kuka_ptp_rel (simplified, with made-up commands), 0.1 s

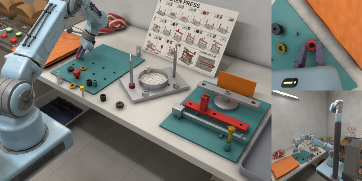R joints -16 59 7 72 -4 88 14, 566 269 884, -50 29 -82, 50 87 0, 25. Torso joints 533. Base. Camera -251 -755 1580, 63 51 -59, 62 -78 -2

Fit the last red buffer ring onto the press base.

PTP_REL {A1 0.35, A2 -0.63, A3 0.04, A4 -0.57, A5 -1.87, A6 2.27, A7 -1.39}
GRIP(0.1)
